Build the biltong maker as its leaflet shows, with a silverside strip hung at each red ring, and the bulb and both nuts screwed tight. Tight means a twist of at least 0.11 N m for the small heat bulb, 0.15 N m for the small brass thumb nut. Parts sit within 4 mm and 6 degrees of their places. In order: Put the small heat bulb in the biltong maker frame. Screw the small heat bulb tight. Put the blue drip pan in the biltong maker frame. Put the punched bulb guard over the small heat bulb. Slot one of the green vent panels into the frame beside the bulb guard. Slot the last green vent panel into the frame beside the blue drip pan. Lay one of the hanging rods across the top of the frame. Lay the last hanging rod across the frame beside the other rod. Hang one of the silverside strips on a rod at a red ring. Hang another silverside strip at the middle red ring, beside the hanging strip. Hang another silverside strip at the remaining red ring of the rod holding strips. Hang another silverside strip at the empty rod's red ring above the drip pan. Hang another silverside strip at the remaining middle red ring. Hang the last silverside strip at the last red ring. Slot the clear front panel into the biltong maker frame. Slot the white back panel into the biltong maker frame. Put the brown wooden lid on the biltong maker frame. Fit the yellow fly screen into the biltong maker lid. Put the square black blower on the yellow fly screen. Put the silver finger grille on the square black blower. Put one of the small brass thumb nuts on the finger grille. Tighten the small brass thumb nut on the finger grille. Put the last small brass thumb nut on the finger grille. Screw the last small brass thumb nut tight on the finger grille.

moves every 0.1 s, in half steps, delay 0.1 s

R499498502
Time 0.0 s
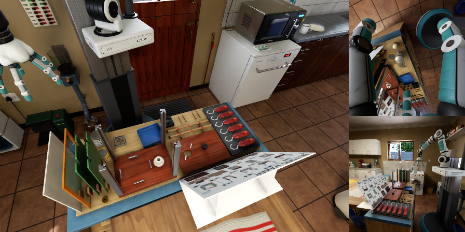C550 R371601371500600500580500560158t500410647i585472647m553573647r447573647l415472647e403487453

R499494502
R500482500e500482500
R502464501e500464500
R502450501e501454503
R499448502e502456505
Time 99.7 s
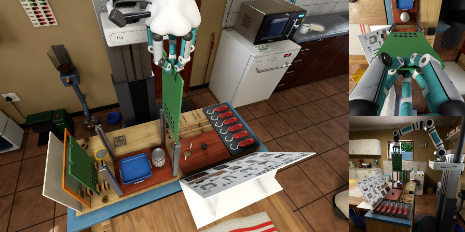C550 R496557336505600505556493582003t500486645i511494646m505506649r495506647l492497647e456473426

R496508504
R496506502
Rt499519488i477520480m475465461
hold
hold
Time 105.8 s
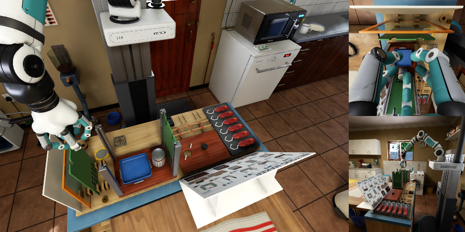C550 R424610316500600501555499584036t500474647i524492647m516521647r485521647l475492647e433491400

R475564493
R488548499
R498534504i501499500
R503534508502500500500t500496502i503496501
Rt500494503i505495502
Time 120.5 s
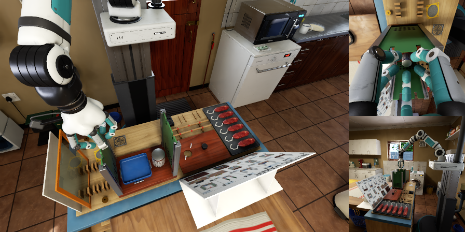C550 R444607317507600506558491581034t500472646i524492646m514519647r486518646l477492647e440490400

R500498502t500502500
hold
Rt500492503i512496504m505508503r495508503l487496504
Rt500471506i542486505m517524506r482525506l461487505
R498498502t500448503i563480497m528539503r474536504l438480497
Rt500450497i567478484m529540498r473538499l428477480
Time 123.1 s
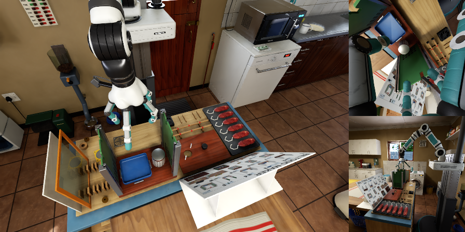C550 R470606340506600505597493524089t500442647i613463629m529540647r471540647l387463629e451478415

R539504543502534502500t500509500m493491500r507490500
R539506545500536502500t500509500m493491500r507491500
R537506544500536504500t500510500m493491500r507491500
R537506546500534504500t500511500m493490500r507491500
R537508544500534502500t500511500m493490500r507490500
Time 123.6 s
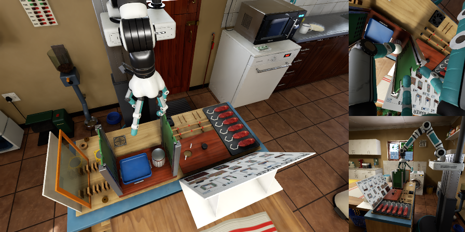C550 R480608350504600504600496495060t500455647i613463629m520528647r480528647l387463629e454476419

R535510544500534502500t500511500m493490500r507490500
R536512542500534502500t500511499m496495499r503495499
R536514542500534502500t500511499m497495499r503495499
R536518542500532502500t500511500
R536520540498532502500t500504500m499499500r501499500
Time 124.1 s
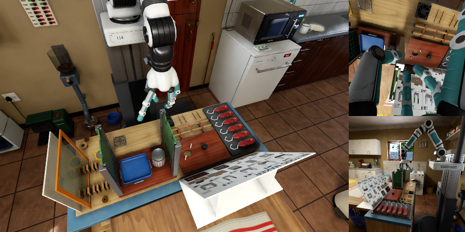C550 R490611361502600502593499464029t500473646i613463629m512517647r488516647l387463629e459475424

R536522538498530502500t500505497i499500501m495494497r504494497l502501502
R536524536500528500500t500501500i500500499m499500500r500499500l499500500
R534528534500526500500t500501500m500499500
R535530532500526500500t500506498i499500501m497496498r503496498l502501502
R535532530500524500500t500514493i497501502m493490494r508490494l506502505
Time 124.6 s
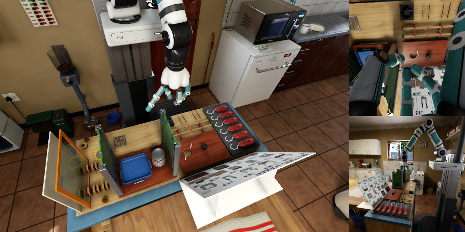C550 R501618371501600501580500440020t500479646i611464631m509513646r490513646l387463629e465476425

R535534530500522500500t500514493i495502504m493490493r508490493l506502505
R533536528500522500500t500495504i504499497m504505503r497506503l498499498
R533536526500520500500t500491507
R532538524500518500500r496508504
R532540522500518498500
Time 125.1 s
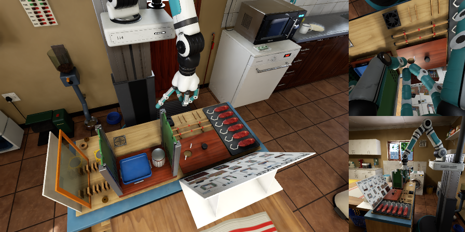C550 R512629379500600501564501423016t500483646i611464630m510512646r491513646l389464630e476482422

R532540522500518498500t500499500
R534538522498518500500m500501500
R534538524498516500500
R532538524500516498500
R528536521500516498500
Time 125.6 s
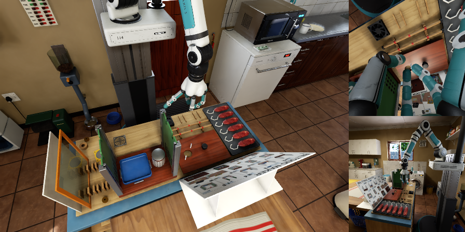C550 R520639384500600500552500415020t500482647i613464629m511514647r490514646l388464629e484488420

R526534519500516500500
R524528517500514500500
R522524517500512498500
R517520514500510498500
R513516510500508500500
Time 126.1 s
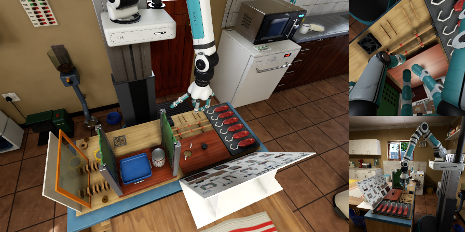C550 R528648389500600500540500408020t500482647i613464629m511514647r490514646l388464629e492495419

R509512507500506500500
R505508507
R502504504
hold
hold
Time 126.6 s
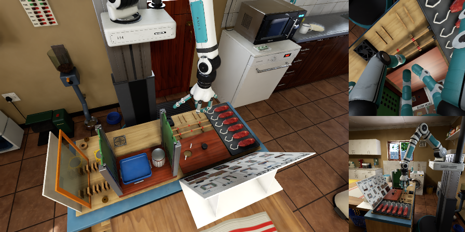C550 R531651391500600500536500407020t500482647i613464629m511514647r490514646l388464629e495497419

hold
hold
hold
R494498501
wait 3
R498536502500502500500
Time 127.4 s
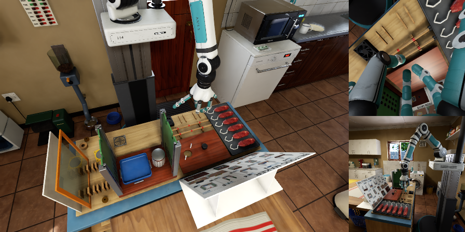C550 R530651390500600500536500407020t500482647i613464629m511514647r490514646l388464629e495497419

R498576502
R498594502
R498588500
R496578502
R496566502
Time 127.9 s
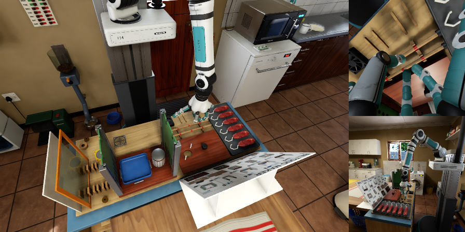C550 R530671390499600501535501406020t500482647i613464629m511514647r490514646l388464629e501511414

R498548502
R498532502
R498514502
hold
hold
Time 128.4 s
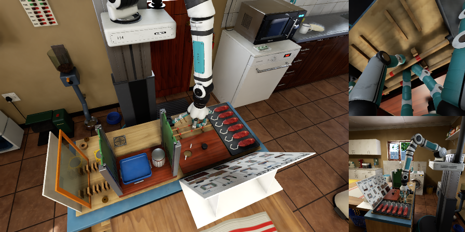C550 R530681391500600500535501406020t500482647i613464629m511514647r490514646l388464629e505522411

Rt500502500m499499500r501499500
Rt500505500m497496500r503496500
Rt500505500
Rt500505500m497496500r503496500
Rt500505500m497496500r503496500
Rt500501500m497496500r502497500
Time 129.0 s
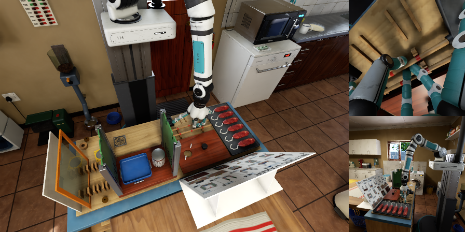C550 R530681391500600500535500406011t500487647i613464629m508511647r492511647l388464629e505522411

Rt500503498m498498498r502497498
Rt500507496i496501504m497495496r503495496l504501503
R498498502t500509494i494502505m496495495r504494495l506502505
R498484502t500509495i494502505r504495496l506502505
R494464499t500509495i494502505m496494496r504494496l506502505
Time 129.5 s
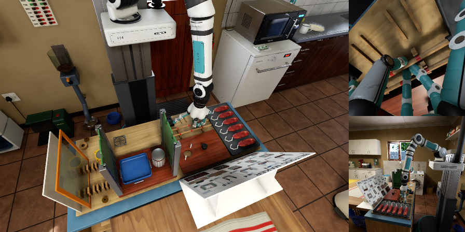C550 R530681391500600500535501406008t500488647i608465633m507510646r493510646l392465633e505522411

R483442490i494502505l506502505
R470424481i494502505m497494497l506502504
R459414471500500502500i494502504l506502504
R453410467i495502503l506502504
R452410464i496501502l507502504
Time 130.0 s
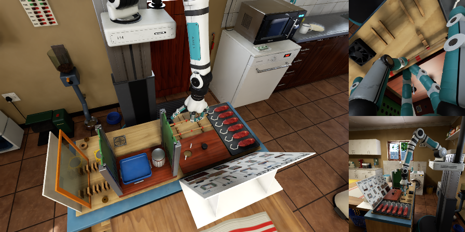C550 R524663386499600500535500406008t500488646i600468640m507510646r493510646l401468639e497508412

R452408464500500502500i495502503l507502504
R450408464i495502503l507502504
R450410464
R450410464500500502500
R450410464500500504500i497500501l502501501
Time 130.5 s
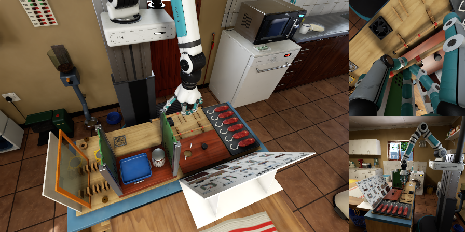C550 R511639376499600500535500406008t500488647i593470644m507510646r493510646l410470645e481490415

R450410464
R452410462
R448414460i498501501
R445422456
R438442441
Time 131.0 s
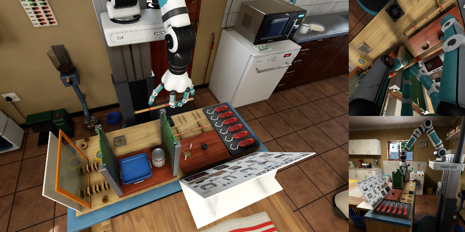C550 R498616365498600500535501406008t500488647i590470645m507510646r493510646l411471645e466477423

R434462428
R430486422500500502500
R432498422
R439504431498500502500
R448506442
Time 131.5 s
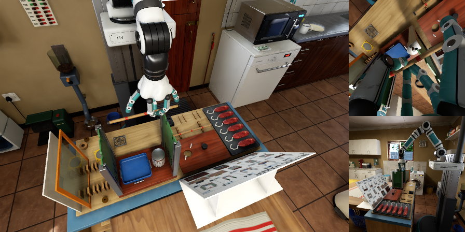C550 R481610346497600500535501406008t500488647i589471645m507510646r493510646l411471645e458478418

R463506458498500504500
R473502471
R487500487
R494498497
hold
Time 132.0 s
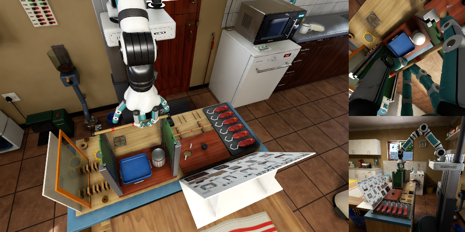C550 R474611337496600499535501406008t500488647i589471645m507510646r493510646l411471645e455481412

hold
hold
R498500502
R498504502500500498500
R498508502
R498510500500500496500
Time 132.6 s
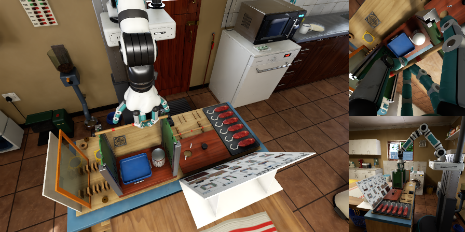C550 R474612337496600499535500406008t500488647i589471645m507510646r493510646l411471645e455481412

R498510500
R498510502500500498500m497493497r503493497
R498508502500500498500
R498508502
R498510502
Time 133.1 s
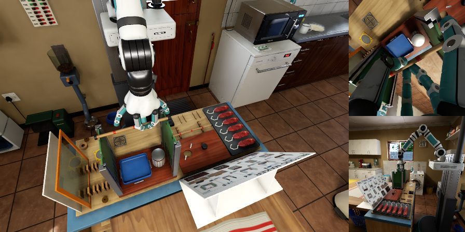C550 R474615337498600499535500406008t500488647i589471645m507509647r493509647l411471645e455483410

R498512502
R498510502
R498510504
R498510504
R498510502
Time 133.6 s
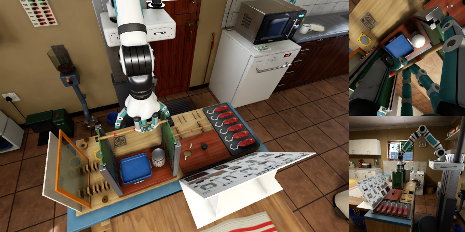C550 R474618337498600499535500406008t500488647i589472645m507509647r493509647l411471645e456484408

R498510502
R498510502
R498510502
R498510502
R498510502
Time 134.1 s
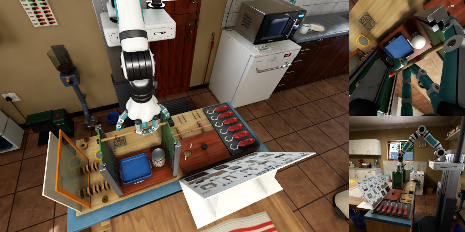C550 R475621337498600500535500406008t500488647i591472645m507509647r493509647l411471645e456486407

R496508502
hold
R496498502
hold
hold
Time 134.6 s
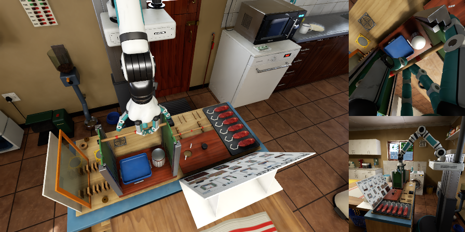C550 R475622337499600500535500406008t500488647i592471644m507509647r493509647l411471645e456486406

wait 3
Rt500504498i499500501m498497498r502497498
Rt500501500i500500501m500499500r500499500
Rt500499500i499500500m500501500r500501500
Ri500499500m501501500r499501500
Rt500499499
Ri498500501m501501500r499501500
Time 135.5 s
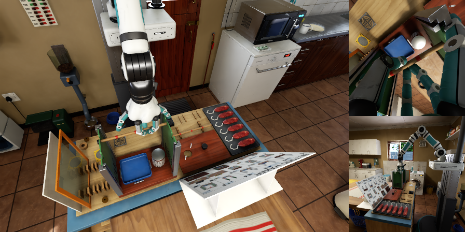C550 R475622337498600499535500406011t500486647i594471643m508511647r492511647l411471645e456486406

Rt500495499i499500500m503504499r497504499l498499499
Rt500494500i507496495m504505500r496505500l488496493
Rt500496500i509495494m503504500r497504500l484495490
Ri518492486l485495490
Ri515493487l488496491
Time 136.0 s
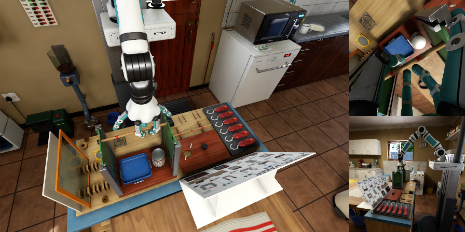C550 R474622337498600499535500406022t500481646i601468639m511515647r489515647l399467638e456486406

Ri511496491l491497493
R498490502i503499497
R498480502i500501501l497499497
R498464502i499501501
R498450502
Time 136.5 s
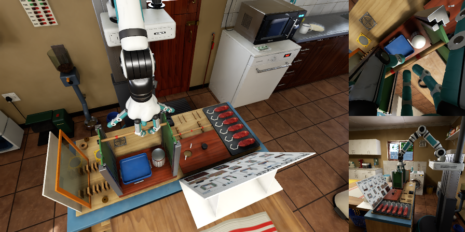C550 R474619337498600499535500406023t500481646i612463630m511516647r489516647l388464630e456485407

R498442502l497499497
R498442502
R498454502
hold
hold
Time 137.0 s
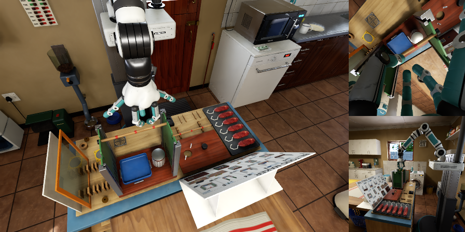C550 R474606337498600499535500406023t500481646i613463629m511516647r489516647l389464631e454480414

hold
R498498502
R511498513t500501499i500500501m499498499r501498499l499500499
R533502530t500504498i497501503m497496498r503496498l501500500
R559504549t500501500i499500501m499499499r501499499l499500499
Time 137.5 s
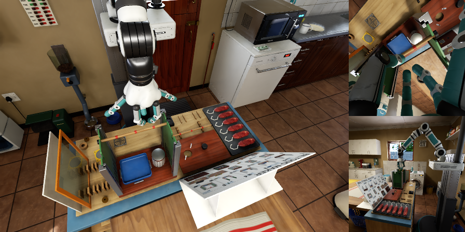C550 R476607338498600499535500406021t500481646i614463628m511515647r489515646l389464631e454479414

R578504561t500502499i499501501m498498499r502498499l498499498
R583510566t500505498i497501502m497496498r503496498l501500500
R581524563i494502505l504501503
R578540561t500498502i504499496m502502502r498502502l496499496
R572554556t500495503i504499496m503504502r497504502l491497492
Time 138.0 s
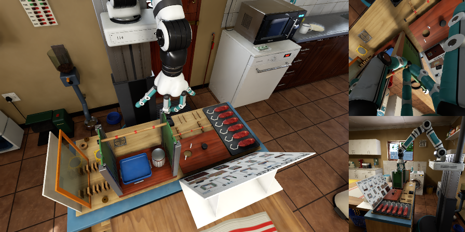C550 R497611354498600499535500406010t500487644i605466636m508510644r492510644l396466637e462478420

R564566554
R561572551l494498494
R561572551500500496500l499500499
R561572551
R559572551i505498496
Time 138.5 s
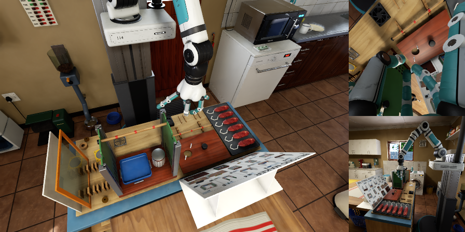C550 R516629368498600499535500406020t500482647i606466636m511514646r489514646l387463629e476485417

R559572549
R555568546500500496500
R548558542i504499497
R537544532i504499496
R526532523
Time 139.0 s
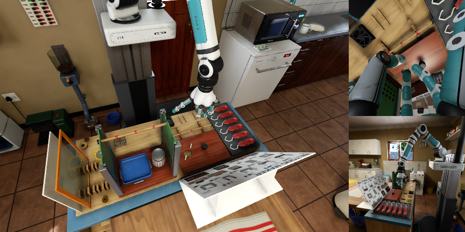C550 R531647380500600500535500406020t500482647i610464632m511514646r489514646l388464629e491497416

R514520516
hold
hold
hold
R498536500
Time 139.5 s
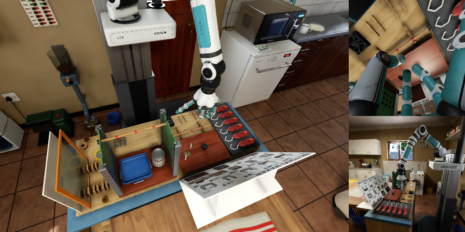C550 R534651382500600500535500406020t500482647i613464629m511514646r489514646l388464629e495500416

R498576500
R496594502
R498588502
R496578502
R496564502
